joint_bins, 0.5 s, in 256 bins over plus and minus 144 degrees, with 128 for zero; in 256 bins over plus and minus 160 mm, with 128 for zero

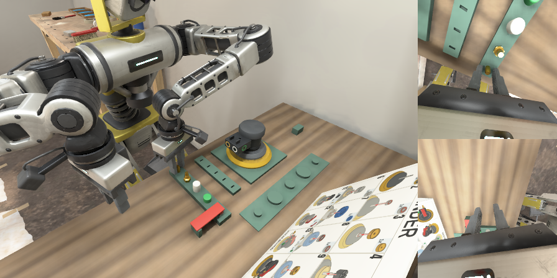R joints 98 74 -85 126 -80 99 -41, 337 -285 931, 0 1 -100, -100 -8 0, 27. L joints 99 -3 -106 108 94 -72 -66, 273 -76 817, 0 0 -100, 8 -100 0, 23. Torso joints 320. Base. Camera 639 -371 1289, -50 60 -63, 78 63 -1

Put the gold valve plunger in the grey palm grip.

128 128 128 128 128 128 128 63 128 128 128 128 127 129 128 14 128 128 128 128
